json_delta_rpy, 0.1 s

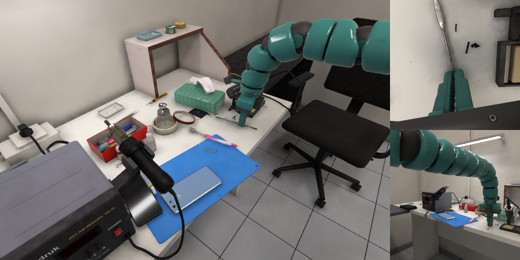R 652 246 14, 5 9 -99, 85 -53 0, 4. Camera 75 454 472, 77 -6 -64, -9 -100 -2

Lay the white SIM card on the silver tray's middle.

{"arm": {"grip": 0.14}}
